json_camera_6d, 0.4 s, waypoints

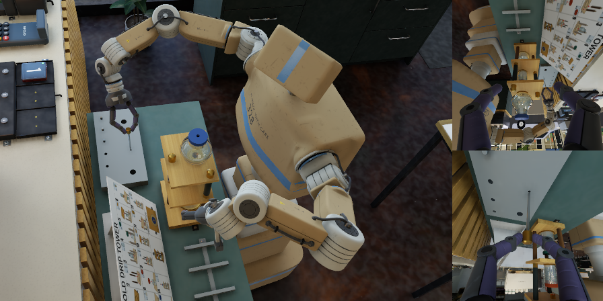R -357 -79 1566, 21 91 36, 87 -34 36, 12, tips 0 -15 145, 0 14 146. L -55 158 1140, -24 5 97, -96 14 -24, 90, tips 0 54 146, 0 -53 147. Base. Camera 1436, 13 -54 -83
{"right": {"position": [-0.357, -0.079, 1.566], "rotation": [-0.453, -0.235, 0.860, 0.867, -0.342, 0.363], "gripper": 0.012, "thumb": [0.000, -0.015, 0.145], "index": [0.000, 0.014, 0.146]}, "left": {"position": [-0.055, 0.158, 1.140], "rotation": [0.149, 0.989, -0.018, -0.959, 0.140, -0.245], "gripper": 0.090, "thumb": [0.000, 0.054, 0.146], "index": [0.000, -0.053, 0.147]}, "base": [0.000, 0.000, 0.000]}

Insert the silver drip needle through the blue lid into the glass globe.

{"right": {"position": [-0.307, -0.100, 1.429], "rotation": [-0.452, -0.234, 0.861, 0.867, -0.344, 0.362], "gripper": 0.000, "thumb": [0.000, -0.001, 0.139], "index": [0.000, -0.008, 0.137]}, "left": {"position": [-0.055, 0.158, 1.140], "rotation": [0.149, 0.989, -0.019, -0.959, 0.140, -0.245], "gripper": 0.090, "thumb": [0.000, 0.054, 0.146], "index": [0.000, -0.054, 0.146]}, "base": [0.000, 0.000, 0.000]}
